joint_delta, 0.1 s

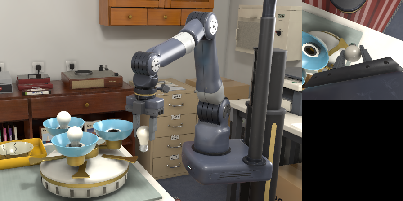R joints -42 27 75 0 78 -6, 402 309 203, 0 0 -100, -74 67 0, 45. Torso joints 412. Base. Camera 609 1423 606, -19 -95 -25, -98 19 2

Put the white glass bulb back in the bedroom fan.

R517487469499545237494 B500500500
